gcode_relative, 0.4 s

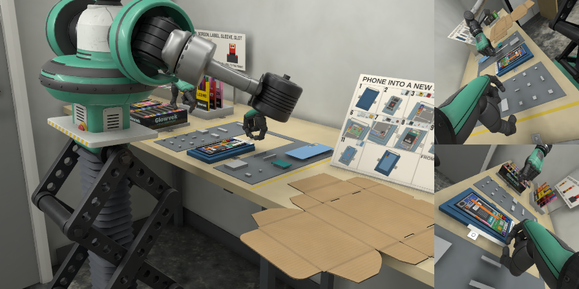R 472 -70 48, 4 4 -100, 4 100 4, 0, tips 18 36 106, 19 55 108, 7 45 64, -10 42 58, -22 41 52. L 410 247 97, 1 0 -100, -18 98 0, 40, tips 15 -10 115, 15 -85 116, 7 -44 74, -9 -40 65, -21 -39 59. Base. Camera -534 -1125 522, 59 74 -32, 78 -63 -1

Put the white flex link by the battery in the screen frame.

T1 G91 G1 X-33.6 Y58.1 Z-9.8 A1.7 B-1.5 C0.5 S0.0
T2 G91 G1 X0.0 Y0.0 Z0.0 A0.0 B0.0 C0.0 S39.7
